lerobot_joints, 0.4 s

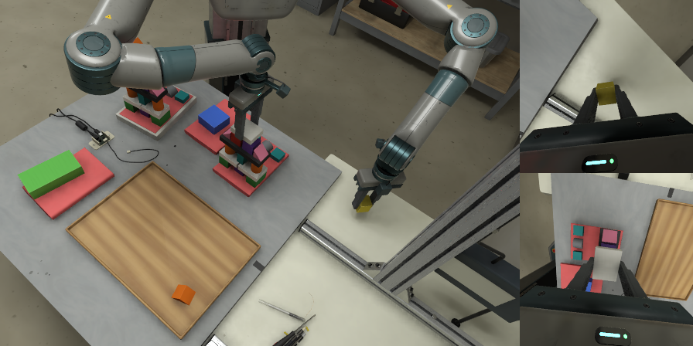R joints 84 27 -99 129 -101 85 64, 421 -70 226, -1 0 -100, 64 -77 0, 57. L joints 86 35 -124 86 -92 53 -130, 632 272 66, 1 0 -100, 5 100 0, 38. Torso joints 817. Base. Camera 1087 -263 1015, -53 21 -82, 21 97 11
{"right_j1.pos": 83.8, "right_j2.pos": 26.5, "right_j3.pos": -98.8, "right_j4.pos": 129.1, "right_j5.pos": -101.4, "right_j6.pos": 84.8, "right_j7.pos": 64.1, "right_grip.pos": 44, "left_j1.pos": 86.1, "left_j2.pos": 35.1, "left_j3.pos": -124.2, "left_j4.pos": 85.9, "left_j5.pos": -91.7, "left_j6.pos": 53.3, "left_j7.pos": -130.3, "left_grip.pos": 29, "t1.pos": 816.8, "forward.pos": 0.0, "left.pos": 0.0, "turn_left.pos": 0.0}

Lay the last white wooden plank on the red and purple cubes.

{"right_j1.pos": 82.6, "right_j2.pos": 26.4, "right_j3.pos": -100.4, "right_j4.pos": 128.5, "right_j5.pos": -103.7, "right_j6.pos": 83.7, "right_j7.pos": 63.9, "right_grip.pos": 37, "left_j1.pos": 86.1, "left_j2.pos": 35.1, "left_j3.pos": -124.2, "left_j4.pos": 85.9, "left_j5.pos": -91.7, "left_j6.pos": 53.2, "left_j7.pos": -130.3, "left_grip.pos": 0, "t1.pos": 817.6, "forward.pos": 0.1, "left.pos": 0.0, "turn_left.pos": 0.0}
